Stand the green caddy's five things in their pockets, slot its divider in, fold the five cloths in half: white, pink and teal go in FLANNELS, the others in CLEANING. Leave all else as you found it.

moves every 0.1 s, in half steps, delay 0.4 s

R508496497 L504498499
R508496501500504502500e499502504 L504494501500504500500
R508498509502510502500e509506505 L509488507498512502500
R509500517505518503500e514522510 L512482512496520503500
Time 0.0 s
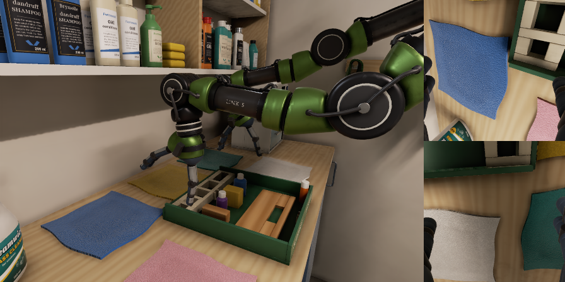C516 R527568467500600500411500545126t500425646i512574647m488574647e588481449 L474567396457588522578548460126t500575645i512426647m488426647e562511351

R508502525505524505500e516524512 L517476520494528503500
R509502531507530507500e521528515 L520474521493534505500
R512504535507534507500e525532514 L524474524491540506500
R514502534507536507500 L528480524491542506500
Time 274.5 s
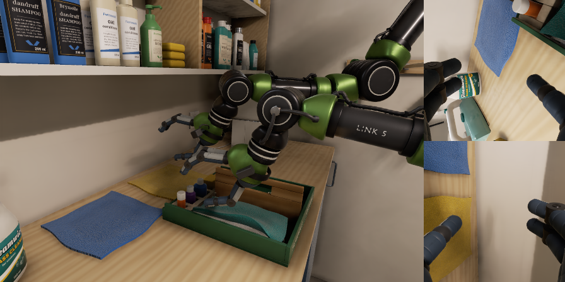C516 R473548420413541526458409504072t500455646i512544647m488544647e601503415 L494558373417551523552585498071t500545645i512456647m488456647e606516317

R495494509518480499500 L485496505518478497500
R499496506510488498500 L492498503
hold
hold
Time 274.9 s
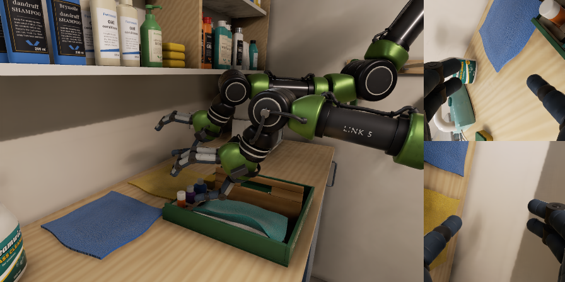C516 R471547422409539515458411482072t500455646i512544647m488544647e600503416 L489558374415550513552582522071t500545645i512456647m488456647e602516319

hold
hold
hold
R500498502506496499500 L498498502504494499500
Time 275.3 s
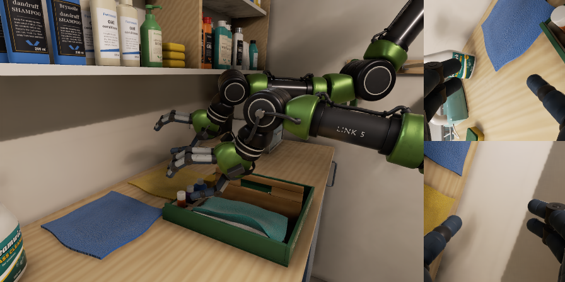C516 R470547422409539512459412475072t500455646i512544647m488544647e600503417 L487558374414550511551581529071t500545645i512456647m488456647e601516320

R499496504512488498500 L492498503510486498500
R497496509520480497500 L485498506518476497500
R496496511524474496500 L479498509523470494500
R496498513528470496500 L477500510527466494500
R496498513529468493500 L478500512529466493500
R498500512531468493500 L478500512529466493500
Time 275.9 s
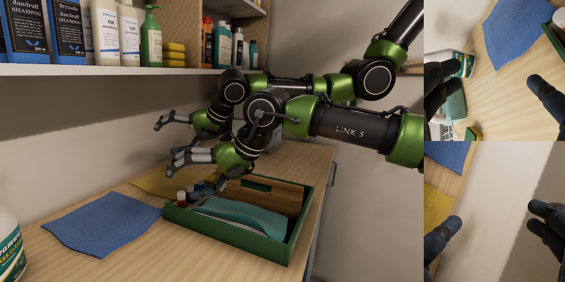C516 R470546423409540510459414470072t500455646i512544647m488544647e600503417 L486558374414550509550580534071t500545645i512456647m488456647e600516320

R500500510531468491500 L478500512529466491500
R502502510531468491500 L478500512529466491500
R502502510531468491500 L480502511529466489500
R502504510531468489500 L480502511529466489500
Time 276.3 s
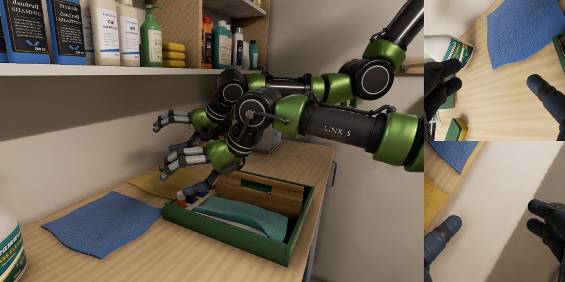C516 R469546424409542501463421450072t500455646i512544647m488544647e599502418 L482558376415553500544571555071t500545645i512456647m488456647e596516323

R504504510531468489500 L480502513529466489500
R504506510531468489500 L482502513529466489500
R505508507531468489500 L482502513529466489500
R505508507531468489500 L484502513529466489500
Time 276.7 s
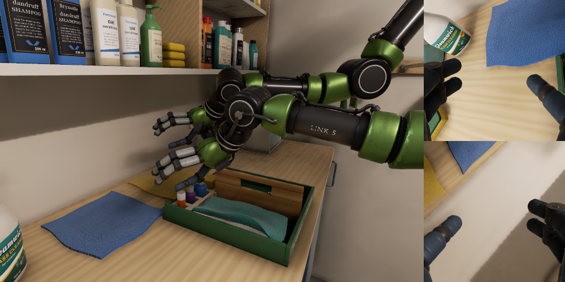C516 R468547426412548492471434431072t500455646i512544647m488544647e599502419 L478559377419559493535558574071t500545645i512456647m488456647e592516325

R507508505530468487500 L482502515528466487500
R509510505530468487500 L484504515528468487500
R509510505530468487500 L482502515528468487500
R509512505530468487500 L484504515528468487500
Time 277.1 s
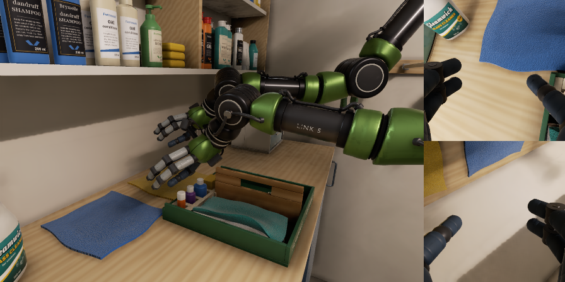C516 R469549427418556485481450416072t500455646i512544647m488544647e597501420 L475560379425565487522542588071t500545645i512456647m488456647e587515328

R509510505530470487500 L484502515528468487500
R511512504530470485500 L486502514526468486500
R511512502530470485500 L484502515526470486500
R511512502530468485500 L484502515526470486500
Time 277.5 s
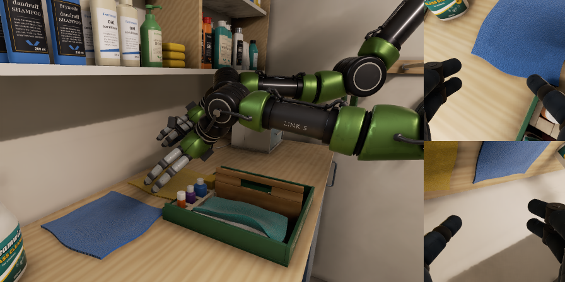C516 R470551428428566481497469405072t500455646i512544647m488544647e596501421 L471561382435574485504524597071t500545645i512456647m488456647e583514331

R511512502530468485500 L484502515526470488500
R512510502530468485500 L486500514526470488500
R512510502530468485500 L486500514526470488500
R512510500530468485500 L484500515526470486500
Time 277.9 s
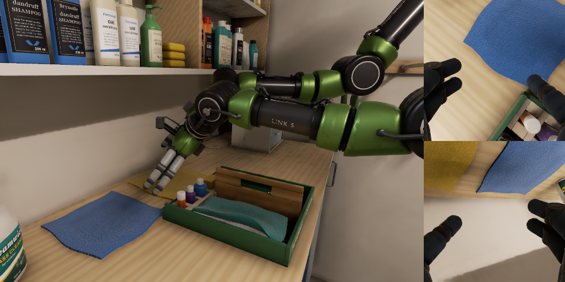C516 R471554428437575481512485402072t500455646i512544647m488544647e595500421 L469562385444582486488509599071t500545645i512456647m488456647e578513333

R511510502530468485500 L484498515526472486500
R510508500530468485500 L484498515526472486500
R510508500530468487500 L484496515526472486500
R510508500530468487500 L484498515526472486500
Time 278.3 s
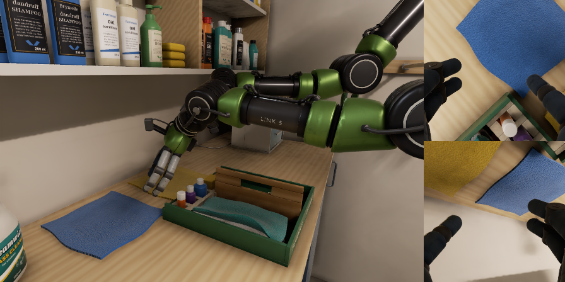C516 R473556429447583483528499404072t500455646i512544647m488544647e594499420 L466562387452587489473497596071t500545645i512456647m488456647e574512335

R511508502530470485500 L482494515524472488500
R511506502530470485500 L484496513524472488500
R509504503530470485500 L482494513524472488500
R509504503530468485500 L482492513526472486500
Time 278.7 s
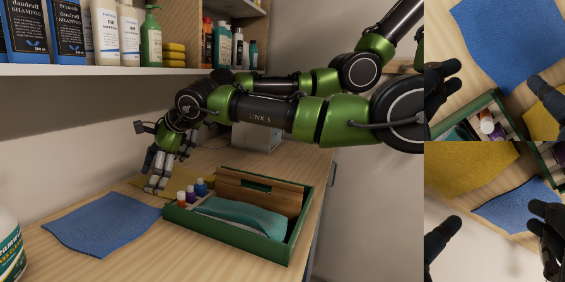C516 R475558429458590491548513413072t500455646i512544647m488544647e593498419 L463562390462593497454485588071t500545645i512456647m488456647e569510337

R507502503530468485500 L480490515526472486500
R507500503530468487500 L480490515526474486500
R505498503530470487500 L480490515526474488500
R505498503527476490500 L484490513523478490500
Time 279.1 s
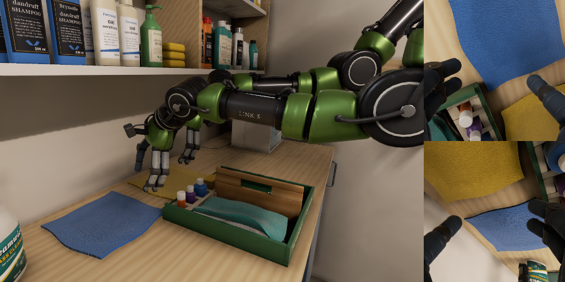C516 R476560430467595500564522427072t500455646i512544647m488544647e592497419 L460562392470595505439477576071t500545645i512456647m488456647e565509338

R505498503521482493500 L487490510517484493500
R504498501512488496500
R504498501 L499496504504496499500
hold
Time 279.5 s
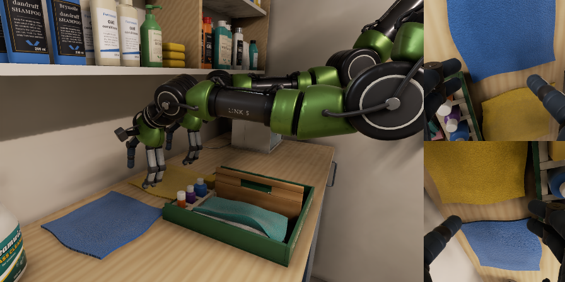C516 R477560430473596510577528442072t500455646i512544647m488544647e591496417 L456561395475596514428472563071t500545645i512456647m488456647e561507339

hold
hold
hold
L504498499 B500492500
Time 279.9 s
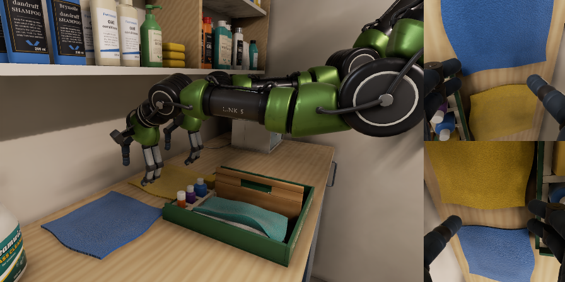C516 R477560431475596516581529450072t500455646i512544647m488544647e591496417 L455560396477596518424471558071t500545645i512456647m488456647e560506339

B501477500
B502460500
L508494513498500500500 B503448500
B503442500
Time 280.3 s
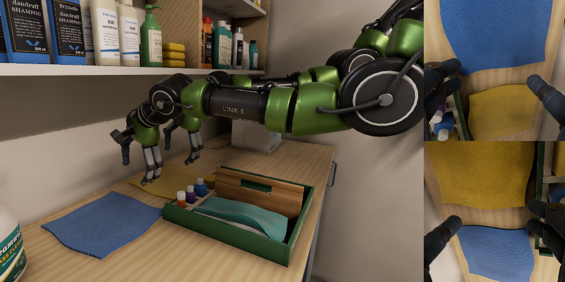C516 R477560431475596516581529450072t500455646i512544647m488544647e591496418 L455560396477596518424470558071t500545645i512456647m488456647e561506340

B503441500
B502446500
L498500488 B502457500
B501473501
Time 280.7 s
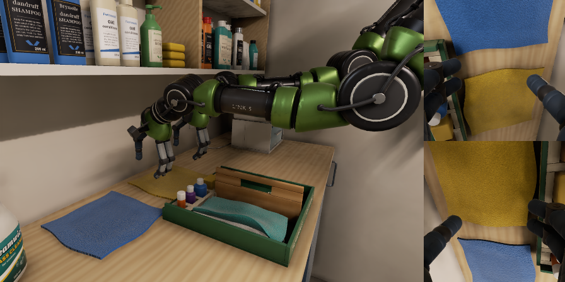C516 R485560449475596515581529449072t500455646i512544647m488544647e599497436 L463560414477596518424471558071t500545645i512456647m488456647e568506358

B501489500
hold
hold
hold
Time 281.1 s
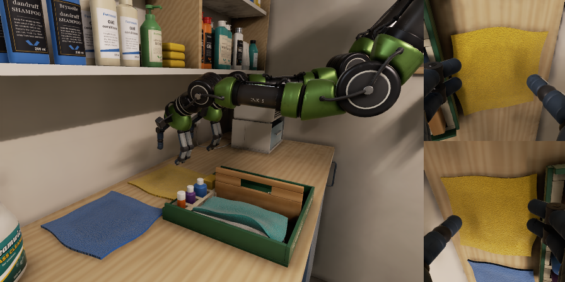C516 R493560467475596515581529449072t500455646i512544647m488544647e606496452 L471560432476596517424471558071t500545645i512456647m488456647e576506374

hold
hold
hold
hold
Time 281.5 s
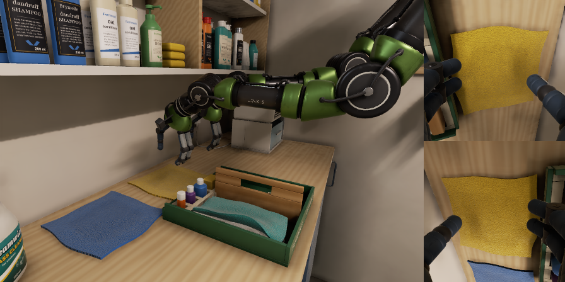C516 R492560465475596516581529450072t500455646i512544647m488544647e606496452 L470560430477596518423471557071t500545645i512456647m488456647e576506374

hold
hold
hold
hold
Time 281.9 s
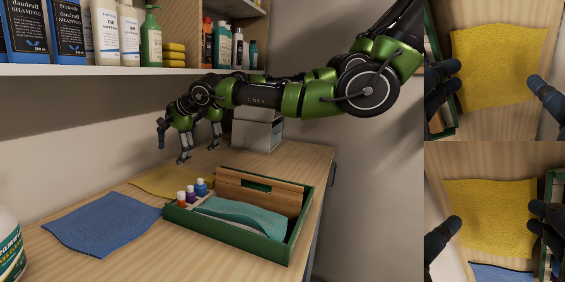C516 R493560467475596515581529449072t500455646i512544647m488544647e607496452 L471560432477596518424471558071t500545645i512456647m488456647e576506375

hold
hold
R504496501
Re498508500 Le496508503
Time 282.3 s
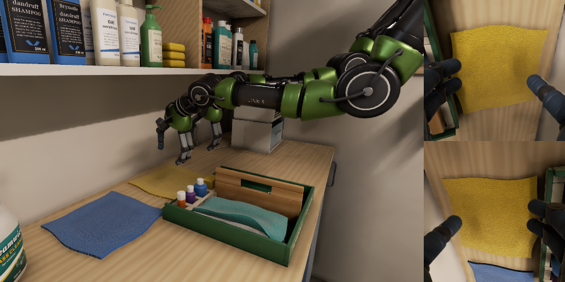C516 R492560466475596515581529450072t500455646i512544647m488544647e606496452 L471560431477596518424471557071t500545645i512456647m488456647e576506375

Re498516500 L502496500e496514503
Re500524500 Le496522503
Re498526500 Le496526503
Re498530500 Le496530503
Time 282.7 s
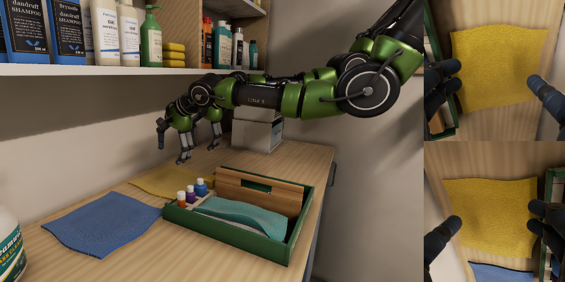C516 R493560466475596515581529450072t500455646i512544647m488544647e607497452 L471560431477596518424471558071t500545645i512456647m488456647e576506375

Re498536500 Le496534503
Re498540500 Le494538503
Re498544500 Le494542503
Re496546501 Le492544503
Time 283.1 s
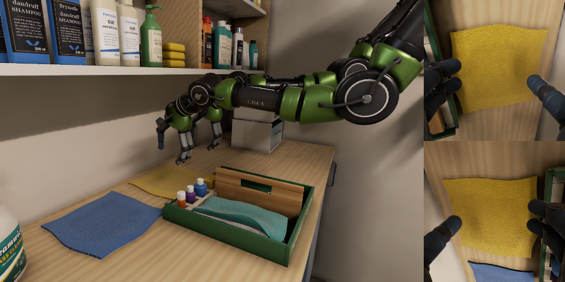C516 R493560466475596515581529450072t500455646i512544647m488544647e607502452 L471560431477596518424471558071t500545645i512456647m488456647e576511375

Re496548501 Le492546503
Re494548501 Le490546504
Re494548501 Le491546506
R502496502e492546501 Le489546506
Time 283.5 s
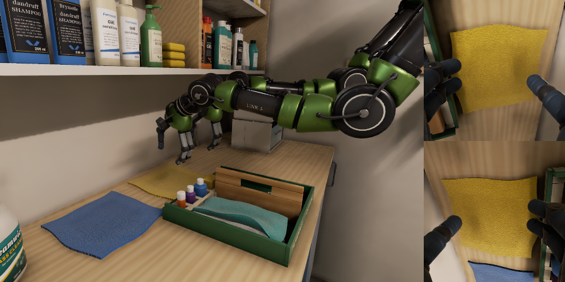C516 R493560466475596515581529450072t500455646i512544647m488544647e608509452 L471560431477596518424471558071t500545645i512456647m488456647e576518375

Re492546501 Le489546506
Re490546500 Le487546506
Re490546500 Le487546506
Re488544500 Le485546506
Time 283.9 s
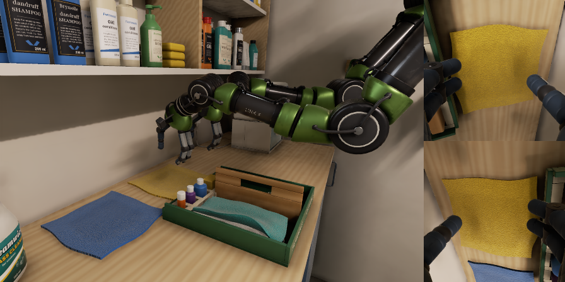C516 R493560466475596515581529450072t500455646i512544647m488544647e608518452 L471560431477596518424471558071t500545645i512456647m488456647e575526375

Re488544500 Le485544506
Re488542500 Le483542507
Re486542500 Le483542509
Re486542500 Le483542509
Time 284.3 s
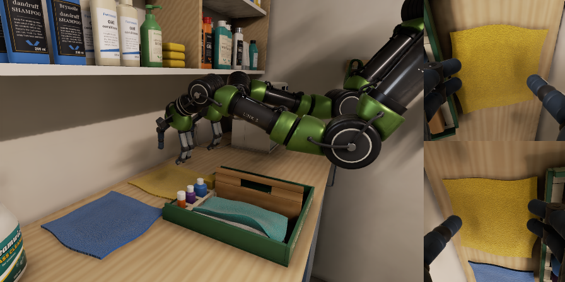C516 R493560466475596515581529450072t500455646i512544647m488544647e606526452 L471560431477596518424471558071t500545645i512456647m488456647e573534376

R502500500e484542501 Le481542509
Re484538501 Le481538509
Re486530500 Le485532506
Re490524500 Le487524506
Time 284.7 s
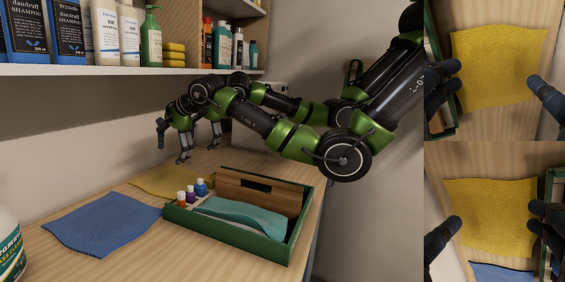C516 R493560466475596515581529450072t500455646i512544647m488544647e605534452 L471560431477596518424471557071t500545645i512456647m488456647e571542377

Re492518501 L504500499e489518506
Le490514504
hold
hold
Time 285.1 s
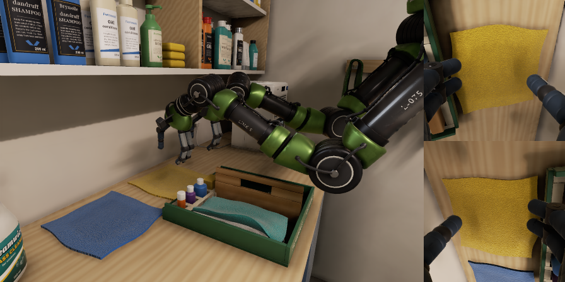C516 R492560466475596515581529450072t500455646i512544647m488544647e603540452 L471560431477596518424471558071t500545645i512456647m488456647e569548378

hold
L502500502
hold
hold
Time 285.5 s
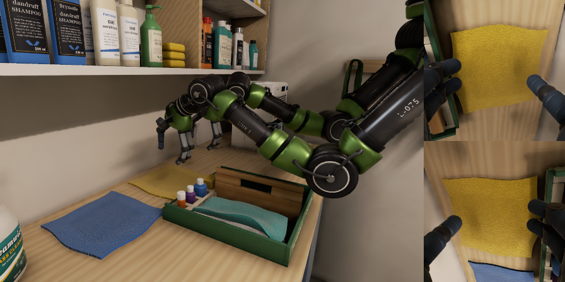C516 R492560466475596515581529450072t500455646i512544647m488544647e602542452 L471560431477596518424471558071t500545645i512456647m488456647e568550378

hold
R497508505 L495506505
R489518508500500498500 L487514508498500498500
R478530512497500494500 L476524512495500495500
R468538515494500491500 L470534515493500493500
R462544518492500487500 L462542518492498489500
R461546520490502485500 L463548520490498485500
R464546518487502482500 L462548518487498482500
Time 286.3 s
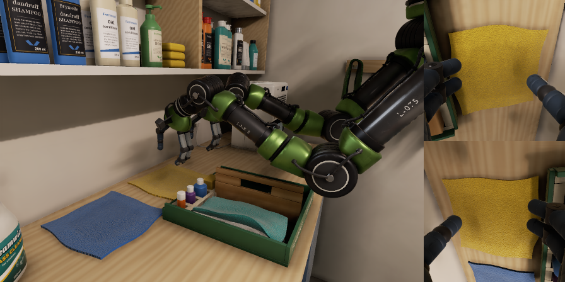C516 R491561467476596515581529450072t500455646i512544647m488544647e601540453 L469562432477596517423472558071t500545645i512456647m488456647e566549379

R468544517486502478500 L468544517485500480500
R474540514486500478500 L474538514485498480500
R482532511487500482500 L480532511485498482500
R487524508490500485500 L487524508488498486500
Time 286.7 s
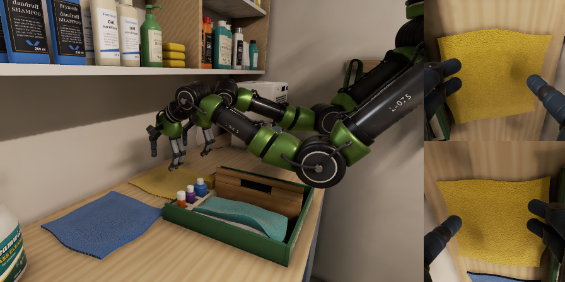C516 R485569469483598511583520448072t500455646i512544647m488544647e593533455 L463569435484598512421480558071t500545645i512456647m488456647e559543383

R495514507492500489500 L493516505492498489500
R498506502 L499506504495500493500
hold
L502498500
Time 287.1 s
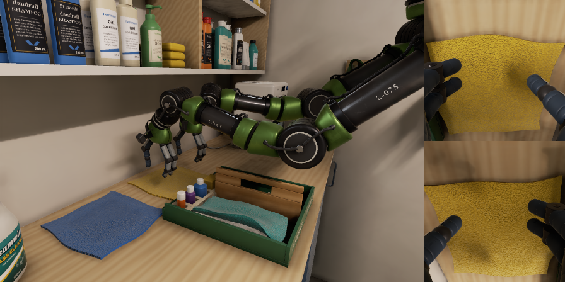C516 R480577472497600502584504446072t500455646i512544647m488544647e584520458 L458577437497600502419496559071t500545645i512456647m488456647e551534388

R504498501500500500500
hold
hold
hold
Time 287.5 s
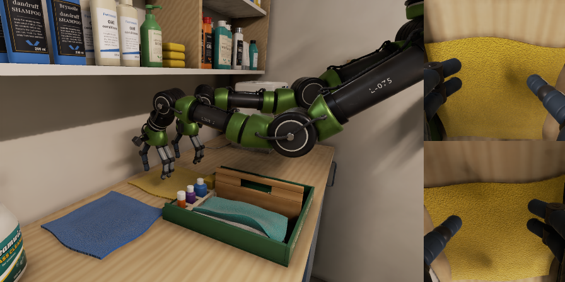C516 R479578472500600500585500447072t500455646i512544647m488544647e581515459 L457578438500600500419500559071t500545645i512456647m488456647e549531389

R506502499e496502503 L504502501e496502503
R506514499e496514503 L504516501e496516503
R506534499e496530503 L504534501e496534503
R504548501e494540503 L502548500e496544503
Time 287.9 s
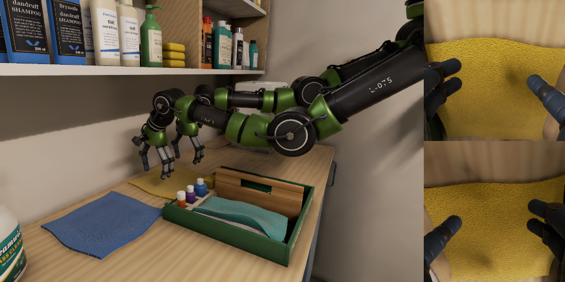C516 R479578472500600500585500447072t500455646i512544647m488544647e581514459 L457578437500600500419500559071t500545645i512456647m488456647e549531389

R504550501e496544503 L502550500e496548503
R504538501e496536503 L502540500e496538503
R509500503 L509498503
hold
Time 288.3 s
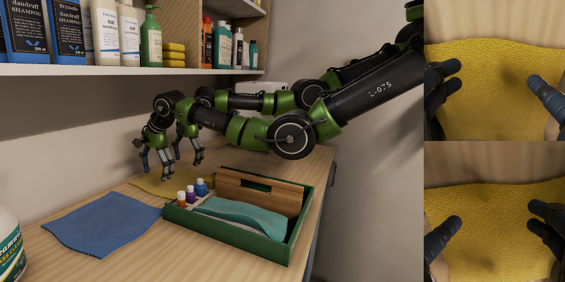C516 R479583472500600500585500447072t500455646i512544647m488544647e581519459 L458583437500600500419500559071t500545645i512456647m488456647e549536389

hold
hold
hold
hold
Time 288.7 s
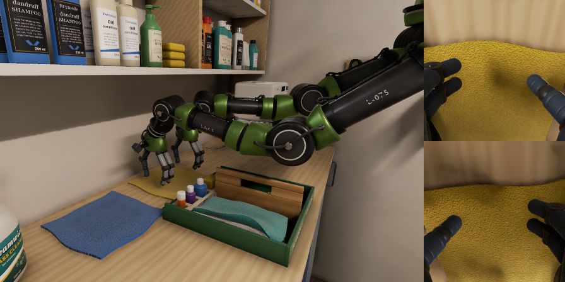C516 R479583472500600500585500447072t500455646i512544647m488544647e581520459 L457583437500600500419500559071t500545645i512456647m488456647e549537389

R506498501 L504500499
R506500501 L504502499
R506502501 L504504499
R506502501 L502504502
R506502501 L502504502
R506502501 L502504502
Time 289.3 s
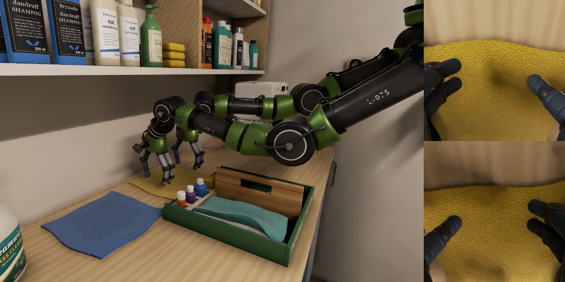C516 R479584472500600500585500447072t500455646i512544647m488544647e581520459 L458584437500600500419500559071t500545645i512456647m488456647e550537389

R506504501
L504502499
R506502501 L504502499
R506502501 L504504499
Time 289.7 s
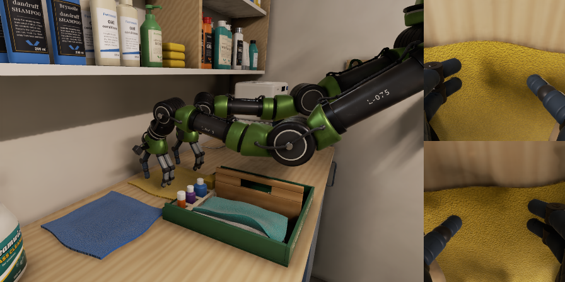C516 R479585472500600500585500447072t500455646i512544647m488544647e581520459 L457585437500600500419500559071t500545645i512456647m488456647e549537389

R506504501 L504504501
R504504501 L504504501
R504502501 L504504501
R506502501
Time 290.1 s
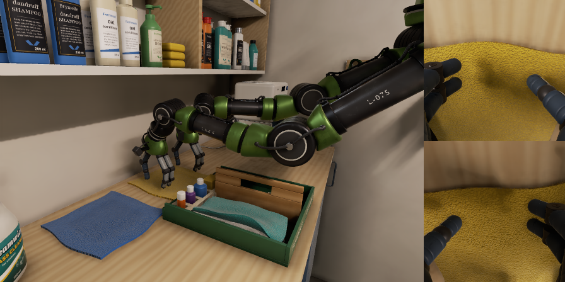C516 R479586472500600500585500447072t500455646i512544647m488544647e581520459 L457586437500600500419500559071t500545645i512456647m488456647e550537389

R506502501 L504502499
R506504501 L504502499
R506502501 L504504499
R506502501 L504504501
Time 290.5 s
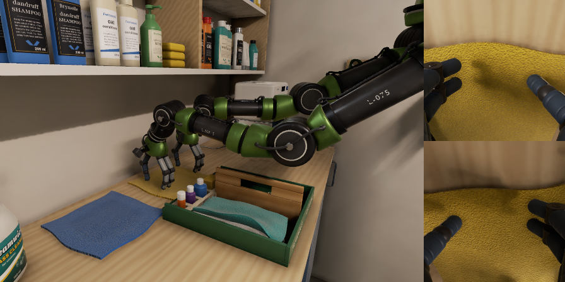C516 R479587472500600500585500447072t500455646i512544647m488544647e581519459 L457587437500600500419500559071t500545645i512456647m488456647e550537389

R506502501
R506502501 L504502501
R506502501 L502502502
R506502501 L502504500
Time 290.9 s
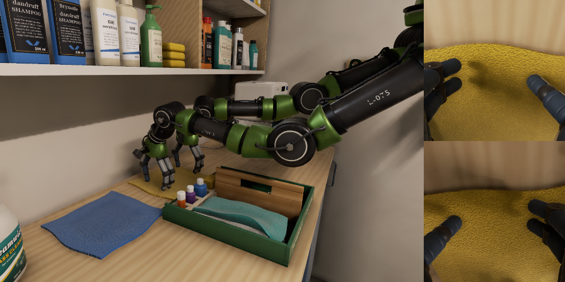C516 R479588472500600500585500447072t500455646i512544647m488544647e581519459 L457588437500600500419500559071t500545645i512456647m488456647e550537389

R506504501 L502502500
L504504499
R508504501
R506502501 L504504501
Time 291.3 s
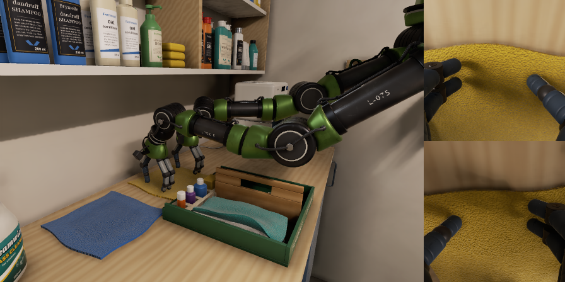C516 R479589472500600500585500447072t500455646i512544647m488544647e580519459 L457589437500600500419500559071t500545645i512456647m488456647e550537389

R508502501 L504502501
R506502501 L504504501
R508502501
R506502501 L504504499
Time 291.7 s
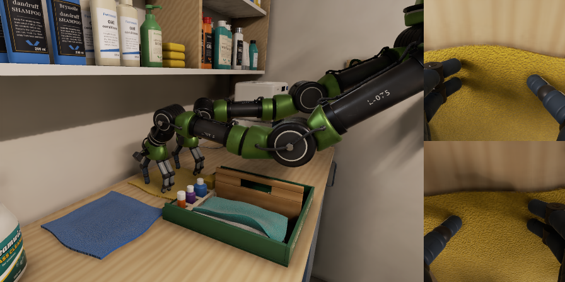C516 R479590472500600500585500447072t500455646i512544647m488544647e580518459 L457590437500600500419500559071t500545645i512456647m488456647e550537389

R506502501
R506502501 L504502499
hold
R508496501i500499500 L504498501m500500499
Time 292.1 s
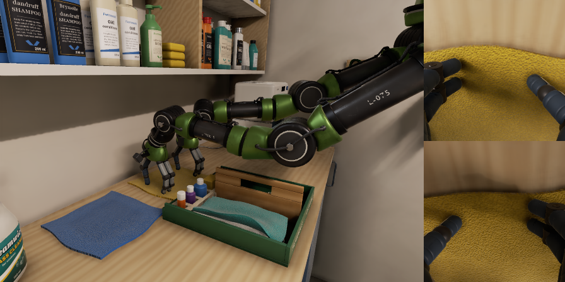C516 R479590472500600500585500447072t500455646i512544647m488544647e580518459 L457590437500600500419500559071t500545645i512456647m488456647e550537389

hold
hold
Li500499500
Ri500499499
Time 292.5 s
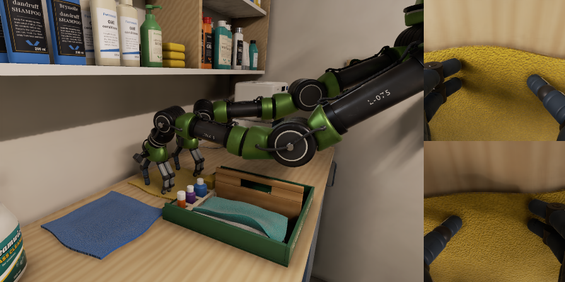C516 R479590472500600500585500447072t500455646i512544647m488544647e579517459 L457591437500600500419500559071t500545645i512456647m488456647e550537389

hold
E495499
E477497
Ri500501501 E448492
E414487
E383482
